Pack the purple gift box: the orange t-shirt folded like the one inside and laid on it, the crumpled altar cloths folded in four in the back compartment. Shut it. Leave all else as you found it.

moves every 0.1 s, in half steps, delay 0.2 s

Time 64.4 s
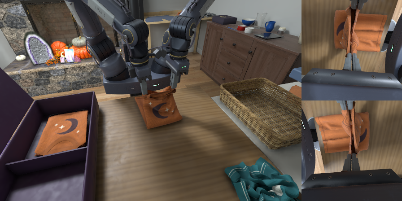C538 R494587378507600502529500404002e433486410 L524587387493600498471500596002e572492441

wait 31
R499500504 L499500504
R496506512 L496506512
R492514522 L492514522
R490520528 L490520528
R490522528 L490520531
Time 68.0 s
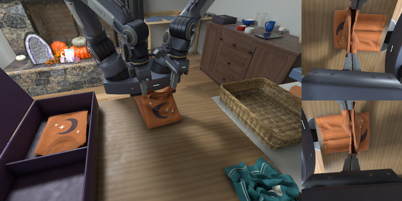C538 R493588379507600502529500404002e432486410 L524588388493600498471499596002e572492441

R490522528 L492522529
R490522528 L490522528
R492522529 L490522528
R490524528 L492524529
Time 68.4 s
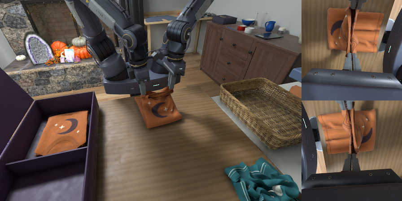C538 R491593384507600502529500404002e432486411 L522593394493600498471499596002e571491442

R490526528 L492524529
R490526528 L490526528
R492524529 L490526528
R492526529 L490528528
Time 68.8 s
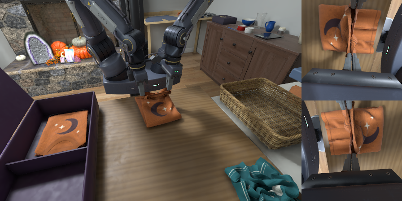C538 R490598390507600502529500404002e434486411 L520598400493600498471500596002e570491441

R490528528 L492528529
R490530528 L492528529
R489532530 L492532529
R490534528 L490534528e494512472
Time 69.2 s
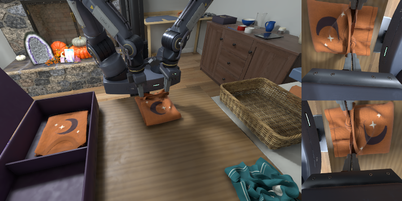C538 R488604396507600502529500404002e436486410 L518604405493600498471499596002e569492438

R490544528 L490544528
R491550527 L490550528
R495534519 L495534519
hold
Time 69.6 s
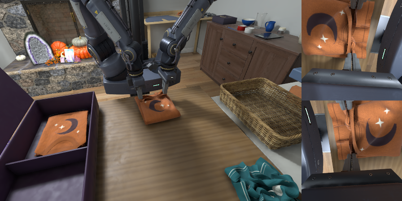C538 R486613401507600502529500404002e443488408 L517613411493600498471499596002e566494430

hold
R499500502 L499500502
L499500502
hold
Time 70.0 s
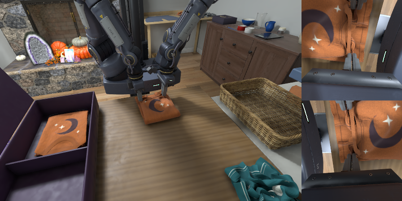C538 R486616403507600502529500404002e445488407 L516616413493600498471500596002e565495429

hold
R498498506 L498498506
R496498512 L497498510
R496496512 L496496512
R497496510500500500510 L497496510500500500510
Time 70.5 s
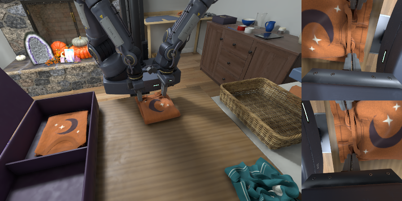C538 R486616403507600502529500404002e445488408 L516616413493600498471499596002e564495429

R498496506500500500505 L498496506500500500505
R500496503500500500509 L500496503500500500509
R500496500 L500496500
R500496497500500500515 L501496498500500500515
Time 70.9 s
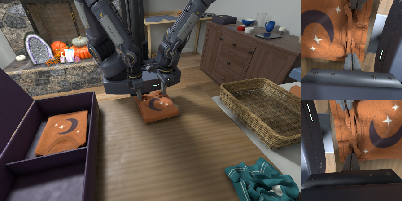C538 R485615405507600502529500404002e444487409 L515615414493600498471500596002e564494430

R501496496 L501496496
R501496496500500500523 L501496496500500500522
R501498496 L501498496
R501498496500500500526 L501498496500500500512
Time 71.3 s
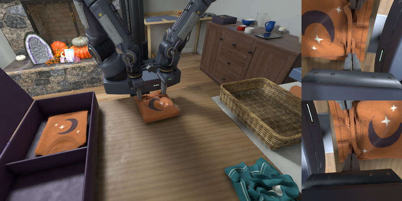C538 R485614404507600502529500404002e443487409 L516614414493600498471499596014e565494431

R501498496 L502498494
R502498494500500500508 L501498493500500500508
R502498494 L501498493
R501500493499500502508 L502498494500500500508
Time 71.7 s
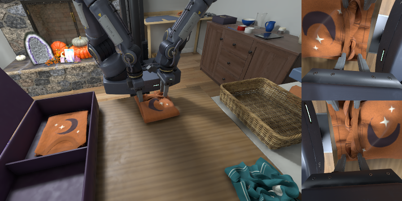C538 R486614403507600502529500404040e443487408 L516614412493600499471499596040e566494431

R502500491 L503498493
R503498493 L503500493
R501498496
hold
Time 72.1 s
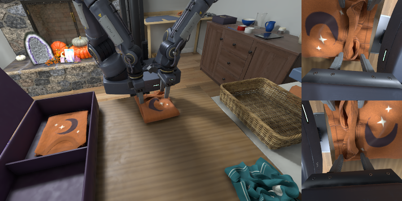C538 R486614401506600502529500404050e444488407 L517614411493600499471499596050e567495430

L499498502
hold
hold
hold
